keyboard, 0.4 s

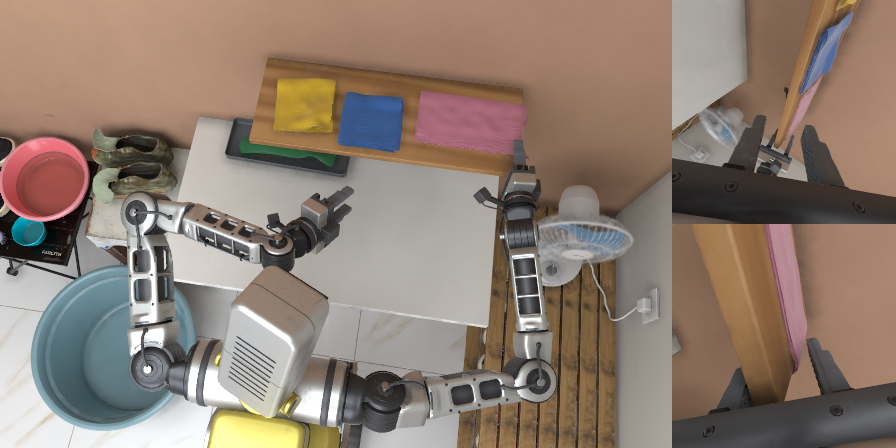R 374 1209 589, 8 21 97, 1 -98 21, 49. L -3 1155 457, 61 42 67, 10 -88 46, 39. Base. Camera 2320, -2 94 33, 100 2 0

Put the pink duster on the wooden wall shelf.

R> d12 r2 w5
